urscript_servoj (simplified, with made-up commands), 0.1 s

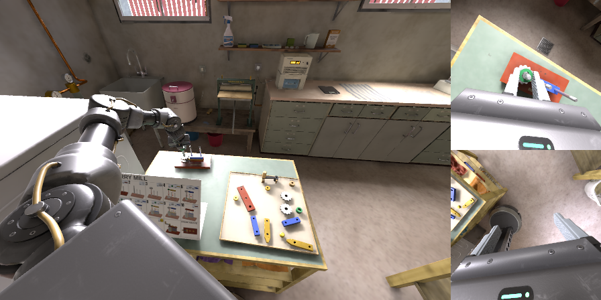R joints -27 134 18 109 -61 31 135, 450 -468 1202, 0 0 -100, 0 -100 0, 110. L joints 89 63 -122 73 -45 -16 -31, 555 672 936, 31 35 -88, 74 -67 0, 25. Torso joints 843. Base. Head 35 41. Camera 119 49 1546, 61 43 -66, 57 -82 0
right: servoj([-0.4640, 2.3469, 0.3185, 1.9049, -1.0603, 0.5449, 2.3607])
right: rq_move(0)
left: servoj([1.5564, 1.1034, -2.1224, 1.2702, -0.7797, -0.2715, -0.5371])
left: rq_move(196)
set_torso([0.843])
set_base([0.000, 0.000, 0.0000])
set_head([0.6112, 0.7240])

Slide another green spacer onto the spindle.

left: servoj([1.5358, 1.0977, -2.1219, 1.2590, -0.7585, -0.2703, -0.5380])
left: rq_move(254)
set_base([0.000, 0.000, 0.0001])
